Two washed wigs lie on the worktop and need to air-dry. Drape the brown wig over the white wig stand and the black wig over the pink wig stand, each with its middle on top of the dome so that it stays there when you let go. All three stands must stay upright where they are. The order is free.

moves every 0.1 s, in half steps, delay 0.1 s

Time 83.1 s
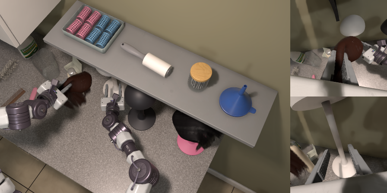C564 R455825429496521598600500504054e494788309 L413779407534552578570541442017e330741341

hold
hold
hold
R500498514 L499490504511498510500
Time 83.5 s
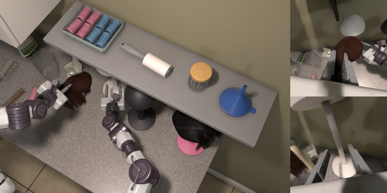C564 R455826429496521598600500504054e494788308 L413779407534552578570541442017e330741341

R497496534502500500497 L498482512521498522500
R497496546504500501500 L499476516528496529500
R496496548504500501497 L499476518528496531500
R497496546506500499500 L499474516528496531500
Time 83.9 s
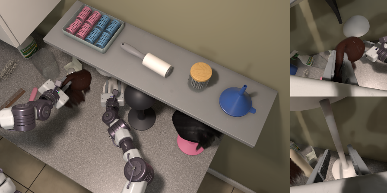C564 R454825434496520598600500504051e489791311 L412777409528548583565554447017e334739341

R497494546506500499497 L499472516528496531500e551474498
R497494544 L499472516528494529500e551474496
R496492540504500501489 L500472514528494529500e552472492
R497494522 L500472514528496529490e552478494
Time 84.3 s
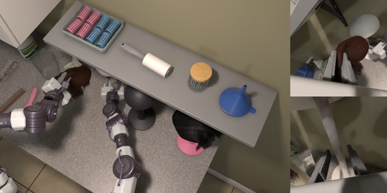C564 R454825445496517598600500504046e477796314 L412772414516535592553576462015e343733340

R499496504502500500482 L502472514528496531500e551482498
L504472515530496531500e554480494
R503498492500500500483 L506472513530496531493e556478491
L508472513530498531494e554484492
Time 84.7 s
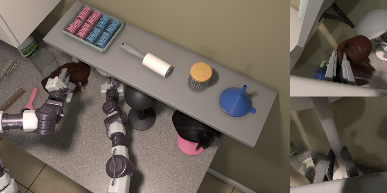C564 R453825448496516599600500504025e470800315 L412768417509523597539589475012e353729339

L508470513528498531495e551494500
L508474513526498530495e547502507
L512472514528498531495e547504509
R501496494502500500490 L514474514528498531500e547508511
